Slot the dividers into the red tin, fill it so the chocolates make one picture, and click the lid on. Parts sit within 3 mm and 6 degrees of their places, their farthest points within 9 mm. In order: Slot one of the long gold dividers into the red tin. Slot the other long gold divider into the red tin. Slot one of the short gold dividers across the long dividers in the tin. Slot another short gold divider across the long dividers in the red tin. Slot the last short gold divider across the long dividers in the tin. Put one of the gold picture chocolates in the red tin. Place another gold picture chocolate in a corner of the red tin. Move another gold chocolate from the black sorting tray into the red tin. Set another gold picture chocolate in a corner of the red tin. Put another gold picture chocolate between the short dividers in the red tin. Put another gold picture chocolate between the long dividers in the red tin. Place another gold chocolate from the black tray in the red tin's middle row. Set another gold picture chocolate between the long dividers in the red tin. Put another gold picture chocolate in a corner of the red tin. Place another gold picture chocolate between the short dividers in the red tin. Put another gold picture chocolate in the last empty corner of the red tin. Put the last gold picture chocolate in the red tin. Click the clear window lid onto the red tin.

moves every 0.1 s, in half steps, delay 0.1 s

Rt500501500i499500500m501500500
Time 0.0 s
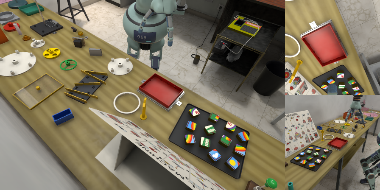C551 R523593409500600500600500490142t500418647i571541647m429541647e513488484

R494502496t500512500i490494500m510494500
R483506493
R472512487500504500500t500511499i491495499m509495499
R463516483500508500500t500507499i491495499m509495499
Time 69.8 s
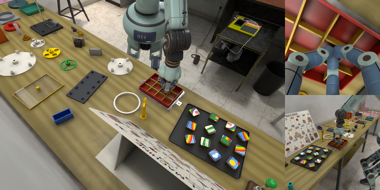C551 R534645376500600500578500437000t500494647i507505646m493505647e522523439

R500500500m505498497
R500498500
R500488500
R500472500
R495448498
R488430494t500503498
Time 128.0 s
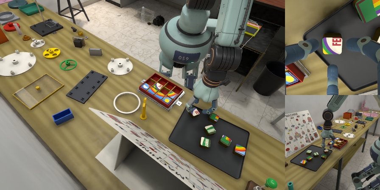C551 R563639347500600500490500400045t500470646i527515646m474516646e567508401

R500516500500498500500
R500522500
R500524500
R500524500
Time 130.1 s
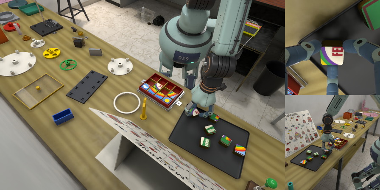C551 R563647347500600500491500400036t500474646i522512646m477513646e567512397

R498474501
R498462501
R495454504500496500500
R488454512500482500500
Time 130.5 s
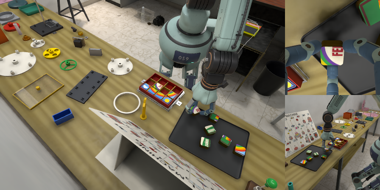C551 R563642347500600500491500400036t500474646i522512646m477513646e567509400

R479460521500466500500
R471470527500450500500
R466480530500438500500
R463486533501430502500t500505499i494497498m507497498
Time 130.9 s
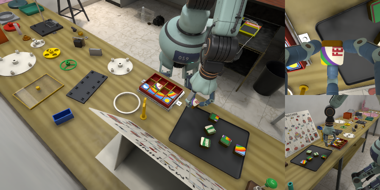C551 R558633351500600499515499401036t500474646i522512646m477513646e566503407

R462492536501430502500i493496497m507496497
R464496535500430500500m508496497
R461496534502428499500
R461498534501430502500t500505498
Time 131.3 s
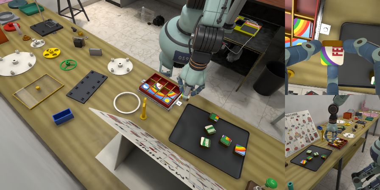C551 R550631359500600499563499422036t500474646i522512646m478513646e563500412

R461502534501430502500
R462502536501428502500
R462502536500428500500
R462506536500430500500
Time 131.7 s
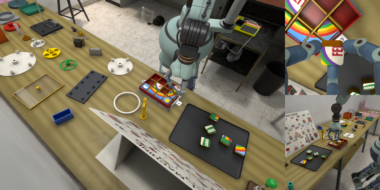C551 R542631366500600500594500465036t500474646i522512646m478513646e560498415

R463510533501430502500
R467518529501434502500
R476526523500442500500
R486526513500460500500
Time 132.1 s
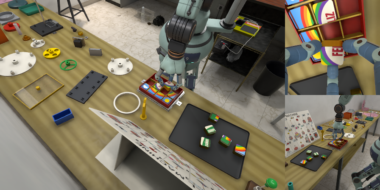C551 R534633374500600500599500516036t500474646i522512646m478513646e557498417

R495520504501476502500
R500512500
hold
hold
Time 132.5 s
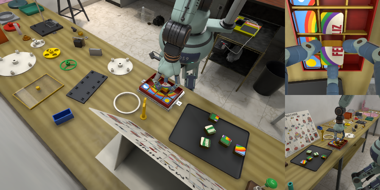C551 R532638375500600500593500536036t500474646i522512646m478513646e554500414

hold
R500502500
R500506500
R500510500
R500514500
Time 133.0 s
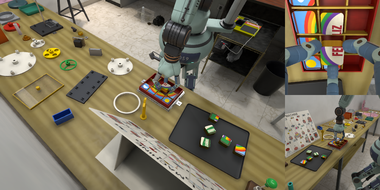C551 R532638375500600500593500536036t500474646i522512646m478513646e554500414

R500516500
R500514500
R500510500
R500508500t500504499i495497498m505496498
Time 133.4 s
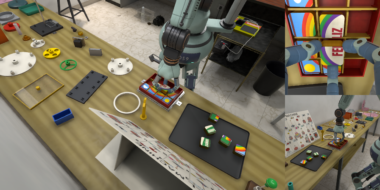C551 R532642375500600500593500536036t500474646i522512646m478513646e553502411

Rt500501500i498499500m502499500
Rt500499500i501501500m499501500
Rt500497500i503502500m497502500
hold
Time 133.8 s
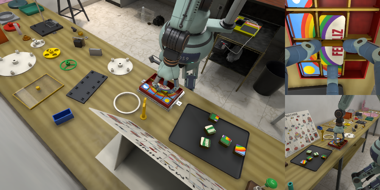C551 R532643375500600500593500536037t500473646i523513646m477514646e553503411

hold
Rt500499500i502501500
Rt500499500m499500500
Ri501501500
hold
Rt500499500
R500498500m499501500
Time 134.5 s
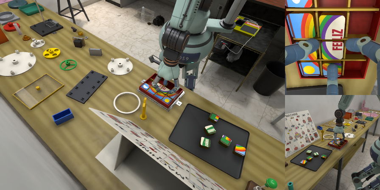C551 R532643375500600500593500536044t500470646i526515646m474515646e553503411

R500490500
R503478496
R513464485
R528456471500498500500
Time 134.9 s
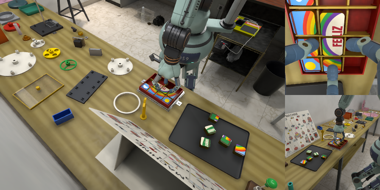C551 R533639375500600500594500535046t500469646i526515646m473516646e554501412

R549462450500496500500
R564472429499496498500
R574482418499496498500
R577490416500496500500
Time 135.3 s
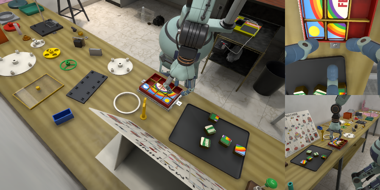C551 R544632362500600500593500538046t500469646i526515646m473516646e560499414

R581496414500496500500
R579500415499494498500
R579500415499494498500
R579500415499496498500
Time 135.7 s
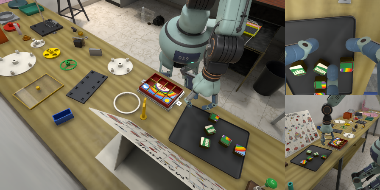C551 R561631344499600500591500541046t500469646i526515646m473516646e566504405

R578500413499496498500
R580502413499494498500
R579504415
R576508419497496499500
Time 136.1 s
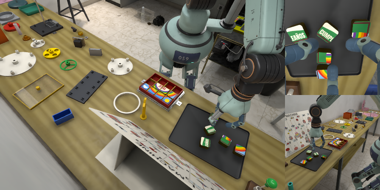C551 R579631325500600501590500544046t500469646i526515646m473516646e574514395

R570512424497494499500
R559516434
R544524452499496498500
R529530468499496498500
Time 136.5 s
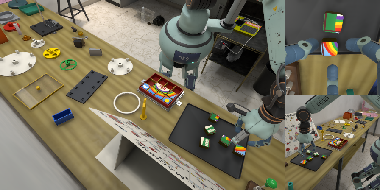C551 R593634310500600500588500547046t500469646i526515646m473516646e581527386

R515528484498496501500
R505520496
R500510500
hold
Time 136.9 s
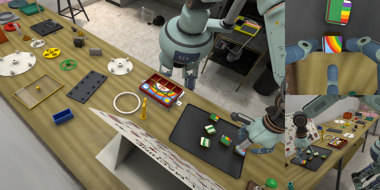C551 R596639307499600500587500549046t500469646i526515646m473516646e583534382

hold
hold
R498504501
R498508501
R498516501
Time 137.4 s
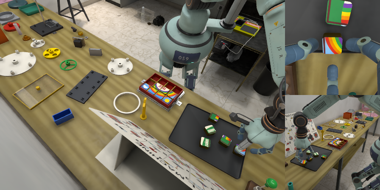C551 R596640307500600500587501549046t500469646i526515646m473516646e583534382

R498522501
R498524501
R500524500
R499518498
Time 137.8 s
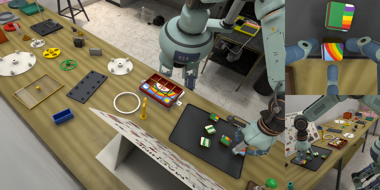C551 R596644307500600500587500549046t500469646i526515646m473516646e583536381

R499512498
R500506500
hold
Rt500504500i496498500m504498500
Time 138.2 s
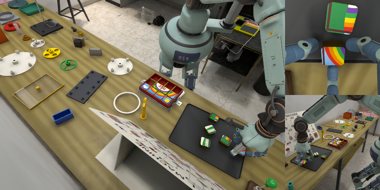C551 R596647307500600500587500549046t500469646i526515646m473516646e583538380

hold
Rt500504500m504498500
Rt500504500i496498500m504498500
Rt500504500i501500500m499500500
Rt500499500i499500500m501499500
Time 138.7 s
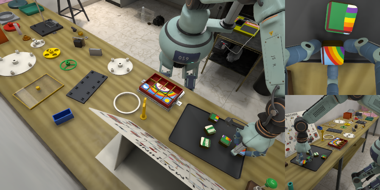C551 R596647307500600500587501549038t500473646i523513646m476514647e583537380

Rt500502499i495497498m505497498
Rt500505498i490495496m510494496
Rt500506498i491495497m509495497
Rt500506498
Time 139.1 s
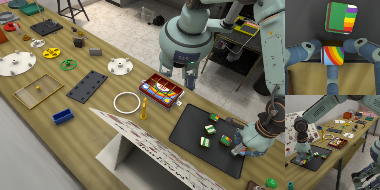C551 R596647307500600500587501549036t500474646i522512646m477513646e583537380

hold
hold
R500486500
R499472503
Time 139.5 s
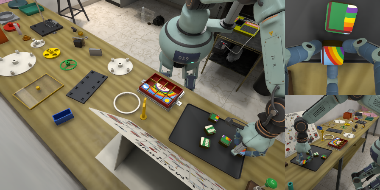C551 R596647307500600500587501549035t500474646i522512646m477513646e583537380

R493454508500502500500
R484442517500506500500
R462446541500516500500
R438460565502526499500
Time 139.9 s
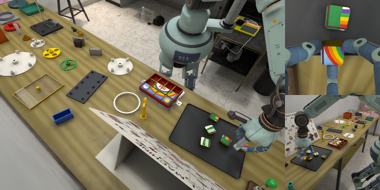C551 R594637309500600500588501547035t500474646i522512646m477513646e582530383

R421474580502538499500
R416484587500548500500
R415492590500552500500
R413496591503552501500
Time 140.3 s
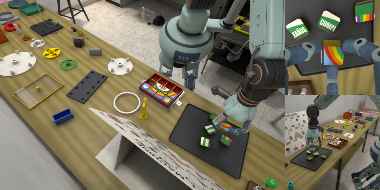C551 R578631325500600499598500522035t500474646i522512646m477513646e574515394

R411500592503552501500
R413500591503552501500
R413500591503554501500
R413500591500552500500
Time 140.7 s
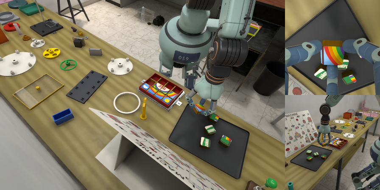C551 R559631345500600500598500482035t500474646i522512646m477513646e566505405

R415500590500552500500
R413500591503552501500
R415502590503552501500
R414504588501552502500
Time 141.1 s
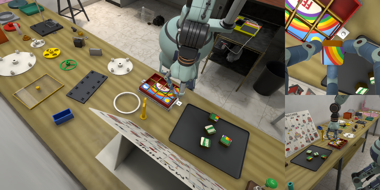C551 R540631365501600499584499445035t500474646i522512646m477513646e559499415

R420506583501552502500
R428510572503550501500
R443518556503548501500
R461524539503540501500
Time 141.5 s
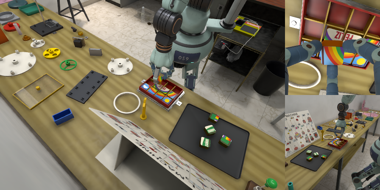C551 R522632383500600499556499417035t500474646i522512646m477513646e552497421

R479524521501526502500
R495520507501514502500
R500512500
hold
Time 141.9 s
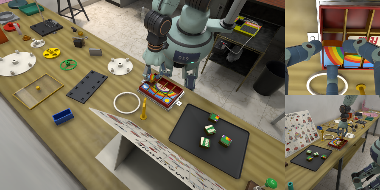C551 R517637389500600500537500407035t500474646i522512646m477513646e548499419

R500500500500500500500
hold
hold
R500502500500498500500
R500506500500496500500
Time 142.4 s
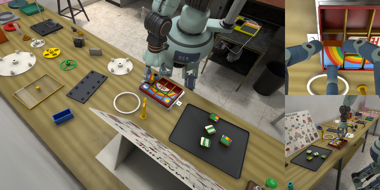C551 R517638388500600500536500407035t500474646i522512646m477513646e548499419

R500510500500496500500
R500514500
R500514500
R500514500
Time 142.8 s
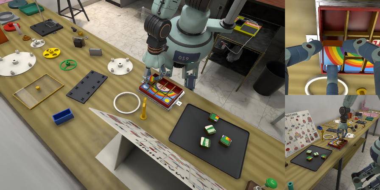C551 R517640389500600500538500408035t500474646i522512646m477513646e547500418

R500512500
R500508500t500504499i494497498m507497498
Rt500501499i498499499m502499499
Rt500499500i501501500m499501500
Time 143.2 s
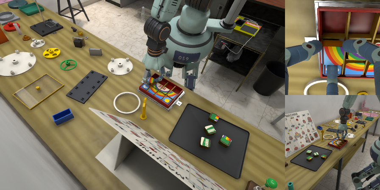C551 R517642389500600500538500408036t500474646i522512646m477513646e545502416

Rt500497500i503502500m497502500
Rt500496500i503502500m497502500
Rt500497500
Ri502501500
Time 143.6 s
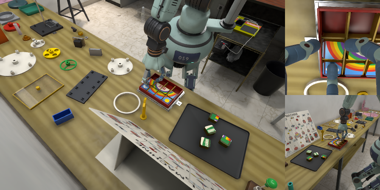C551 R517642389500600500538500408042t500471646i525514646m474515647e545502416

Rt500499500
Ri501501500
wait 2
R502488499
R504476498500498500500
R516464488500496500500
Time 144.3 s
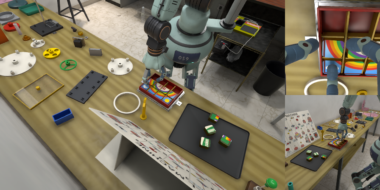C551 R517640388500600500538500408045t500469646i527515646m473515647e546501416

R533460475500494500500
R558464459500488500500
R578474445500484500500
R589482435499480498500
